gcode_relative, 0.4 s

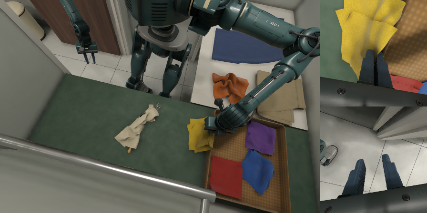R 239 -355 736, 31 7 -95, 69 -70 17, 29. L 334 456 880, 4 2 -100, -35 94 0, 3. Base. Camera 575 290 1530, -33 -13 -93, -48 88 5

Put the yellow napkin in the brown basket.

T2 G91 G1 X-16.8 Y37.9 Z2.0 A0.9 B-0.3 C0.7 S5.5
